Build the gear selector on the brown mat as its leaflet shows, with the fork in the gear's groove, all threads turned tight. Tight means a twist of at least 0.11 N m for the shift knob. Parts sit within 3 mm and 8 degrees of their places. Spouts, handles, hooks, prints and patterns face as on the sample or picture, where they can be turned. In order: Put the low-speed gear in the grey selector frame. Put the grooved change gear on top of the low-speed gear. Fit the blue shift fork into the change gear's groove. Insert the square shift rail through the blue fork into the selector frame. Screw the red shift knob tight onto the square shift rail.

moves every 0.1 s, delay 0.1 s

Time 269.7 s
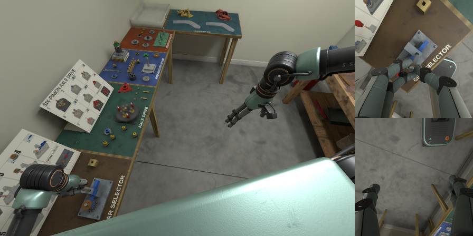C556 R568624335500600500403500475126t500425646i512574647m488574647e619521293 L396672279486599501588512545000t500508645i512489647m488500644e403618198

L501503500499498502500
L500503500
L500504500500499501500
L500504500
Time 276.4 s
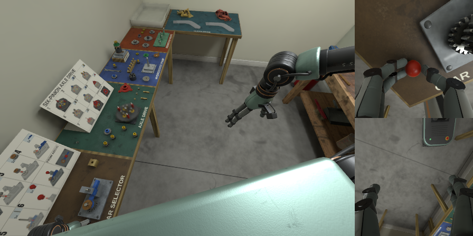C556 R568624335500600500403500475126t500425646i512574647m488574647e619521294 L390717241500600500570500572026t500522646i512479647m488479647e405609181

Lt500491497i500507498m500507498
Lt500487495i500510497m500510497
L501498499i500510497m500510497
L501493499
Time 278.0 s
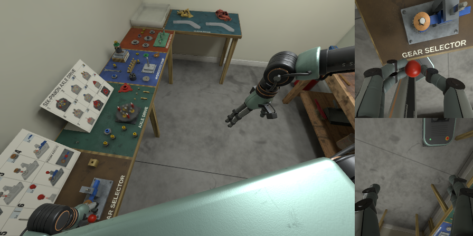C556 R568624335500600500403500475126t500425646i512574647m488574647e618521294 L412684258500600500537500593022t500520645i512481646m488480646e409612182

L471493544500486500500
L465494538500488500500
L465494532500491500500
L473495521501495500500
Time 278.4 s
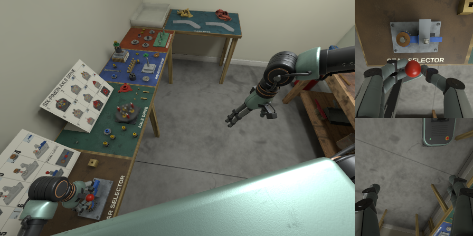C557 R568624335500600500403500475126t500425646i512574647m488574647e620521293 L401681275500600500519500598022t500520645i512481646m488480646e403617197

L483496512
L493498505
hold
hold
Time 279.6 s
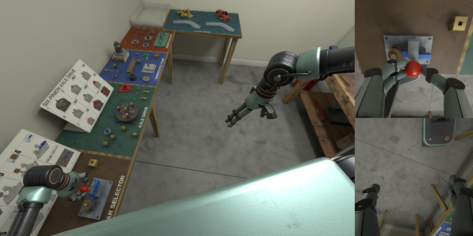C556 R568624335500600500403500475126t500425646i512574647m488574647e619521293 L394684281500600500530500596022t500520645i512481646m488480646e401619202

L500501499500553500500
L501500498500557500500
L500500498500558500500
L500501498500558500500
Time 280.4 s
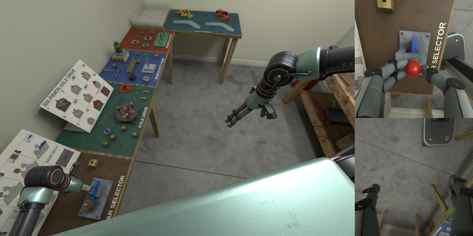C556 R568624335500600500403500475126t500425646i512574647m488574647e619521294 L395684280500600500594500466022t500520645i512481646m488480646e402619201

L499500498500557500500
L499501498500558500500
L499500498500559499500
L498500498499558499500
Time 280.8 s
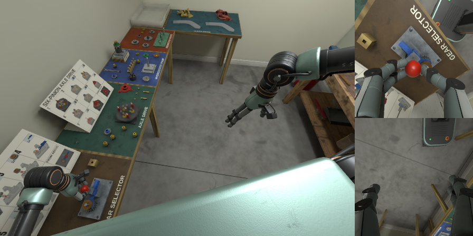C556 R568624335500600500403500475126t500425646i512574647m488574647e619521294 L394684280499600500536500407022t500520645i512481646m488480646e401618201

L498501498499557500500
L499500499500559500500
L498500499500559500500
L498501499500557500500
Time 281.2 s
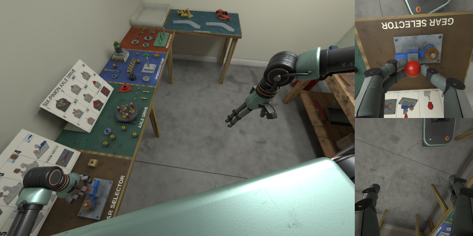C556 R568624335500600500403500475126t500425646i512574647m488574647e619521293 L394684280500600500453500412022t500520645i512481646m488480646e401618201

L499500499500557500500
L499500499500557500500
L499501500500558500500
L499500500500557500500
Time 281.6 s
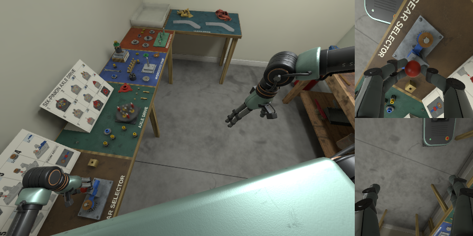C556 R568624335500600500403500475126t500425646i512574647m488574647e619521293 L394684280500600500403500476022t500520645i512481646m488480646e401618201

L499500500500559500500
L499501500500558500500
L500500500500558500500
L500500500500558500500
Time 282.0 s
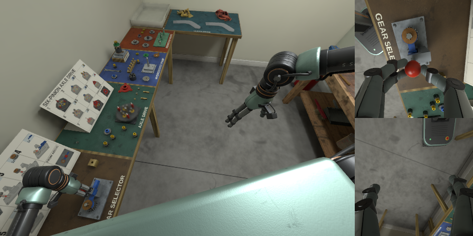C556 R568624335500600500403500475126t500425646i512574647m488574647e619521294 L394684280500600500418500557022t500520645i512481646m488480646e401618202

L500501500500551500500
L500501499500541500500t500490497i500508498m500508498
L500500499500525500500t500496499i500503499m500503499
Lt500501500i500499500m500499500
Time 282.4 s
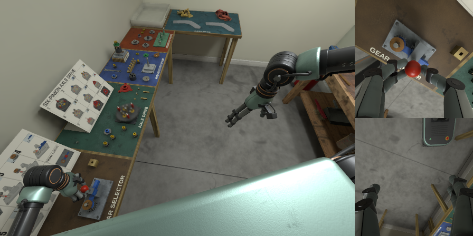C556 R568624335500600500403500475126t500425646i512574647m488574647e619521294 L394684280500600499472501596022t500520645i512481646m488480646e401619202

L499501499501491500500t500502500i500498500m500498500
L499501499501475500500t500503500i500497500m500497500
L499500498500460500500t500503500i500496500m500497500
L499499498500449500500i500497500
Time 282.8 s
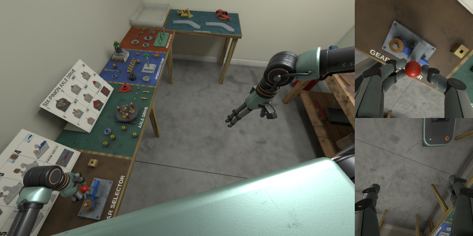C556 R568624335500600500403500475126t500425646i512574647m488574647e619521293 L394684280500600500453500588028t500523645i512478646m488477646e401618202

L499499498500445501500t500502500i500498500m500498500
L500499498500443501500t500502500
L501499498500444500500i500499500
L500499498500444500500m500499500
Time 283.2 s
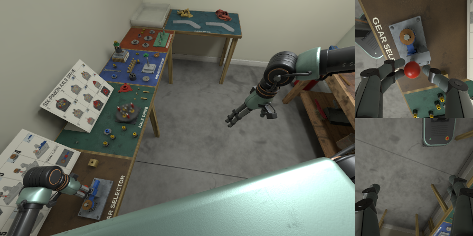C556 R568624335500600500403500475126t500425646i512574647m488574647e619521293 L394684280500600500404500526033t500526645i512476646m488475646e401618201

L500499498500445500500
L500499498500443500500
L500499498501445500500
L501499499501444500500
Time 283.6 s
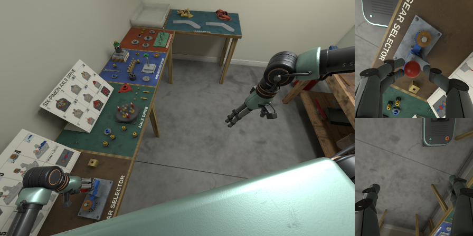C556 R568624335500600500403500475126t500425646i512574647m488574647e619521293 L394684280500600499415500447034t500526645i512475646m488475646e401618201

L501499499500445500500
L501499499500444500500
L501500499500443500500
L502500499500443500500
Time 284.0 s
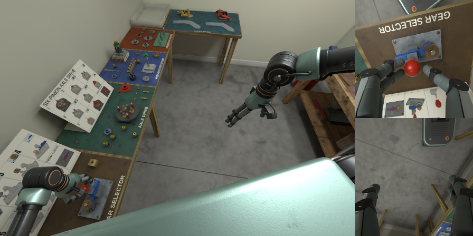C556 R568624335500600500403500475126t500425646i512574647m488574647e619521293 L394684279500600500480500402034t500526645i512475646m488475646e401618201

L501499499500443500500
L501499499500444500500
L500499499500444500500
L500499500500444501500
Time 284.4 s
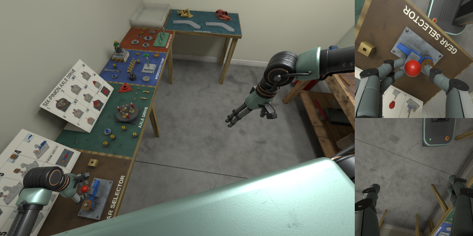C556 R568624335500600500403500475126t500425646i512574647m488574647e619521293 L395684279500600500559500420034t500526645i512475646m488475646e401618201

L500499500500445501500
L501499500501444500500
L501499500501444500500
L500500499500444500500
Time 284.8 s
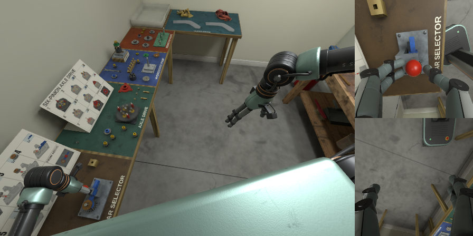C556 R568624335500600500403500475126t500425646i512574647m488574647e619521293 L395684280500600500599500490034t500526645i512475646m488475646e402618201

L500500500500445500500
L500499500500444500500
L499499500500444500500
L499499499500444500500t500498500i500502500m500502500
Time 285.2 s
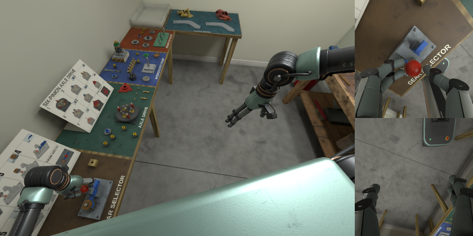C556 R568624335500600500403500475126t500425646i512574647m488574647e619521293 L395684280500600499576500565034t500526645i512475646m488475646e402619202

L499499499500450500500t500490500i500510500m500510500
L499499499500459501500t500498500i500502500m500502500
L499499499500475501500t500499500i500501500m500501500
L500499499500490500500t500497499i500503499m500502499
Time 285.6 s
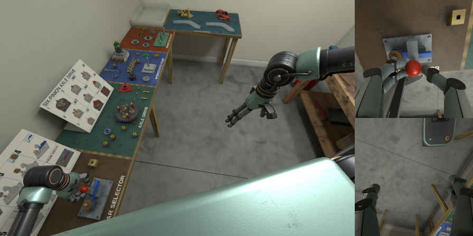C556 R568624335500600500403500475126t500425646i512574647m488574647e619521293 L394684280500600499519501598027t500523646i512479647m488479647e402619202

Lt500491497i500507498m500507498
Lt500488496i500509497m500509497
Lt500491497i500507498m500507498
L500499499501503500500
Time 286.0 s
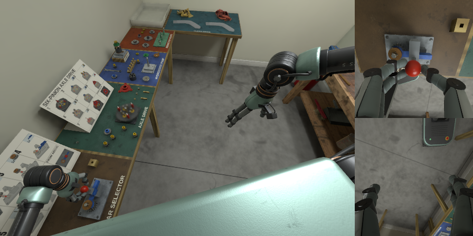C556 R568624335500600500403500475126t500425646i512574647m488574647e619521293 L394684280500600499515501599023t500520645i512480646m488480646e402619202

L500499499501515500500i500507498
L500500499500529500500t500491497
L501500499500543500500
L501499499500552500500i500508498
